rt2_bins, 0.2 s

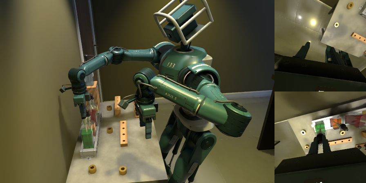R 568 20 245, 0 0 -100, -17 -99 0, 14. L 337 344 327, 0 0 -100, 0 -100 0, 68. Base. Camera 516 990 821, -21 -87 -45, -97 25 -3

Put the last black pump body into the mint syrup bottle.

0 128 128 124 128 128 128 254 128 128 128 128 128 128 98 128 128 128
